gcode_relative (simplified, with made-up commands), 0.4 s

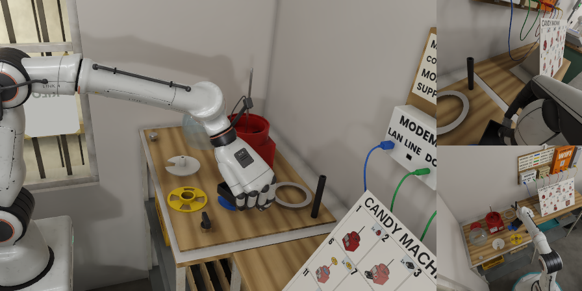R 667 -128 84, 22 19 -96, 37 -92 -10, 9, tips 22 44 176, 22 85 178, 10 64 89, -14 61 80, -31 59 73. Base. Camera 312 -829 701, 28 81 -51, 95 -30 5

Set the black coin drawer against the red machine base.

G91 G1 X-6.6 Y0.4 Z0.3 A0.3 B-0.1 C-16.3 S0.0
